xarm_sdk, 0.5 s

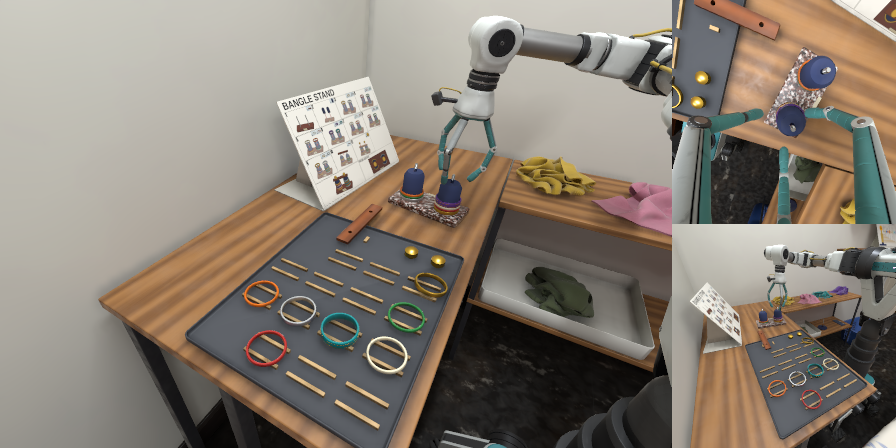R 410 -397 129, 8 1 -100, -17 -99 -2, 72, tips 0 -43 199, 37 21 199, -37 21 199. Camera 270 389 485, 42 -71 -56, -85 -52 1
arm.set_servo_cartesian([410.0, -396.9, 128.6, -178.9, -4.5, -9.9])
arm.set_gripper_position(352)
arm.move_thumb(0.0, -42.5, 198.9)
arm.move_index(37.2, 21.2, 199.4)
arm.move_middle(-36.8, 21.3, 199.2)

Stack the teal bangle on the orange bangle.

arm.set_servo_cartesian([421.5, -261.1, 132.1, -179.3, -3.1, -12.4])
arm.set_gripper_position(354)
arm.move_thumb(0.0, -42.7, 198.9)
arm.move_index(37.1, 21.2, 199.5)
arm.move_middle(-37.2, 21.4, 199.2)
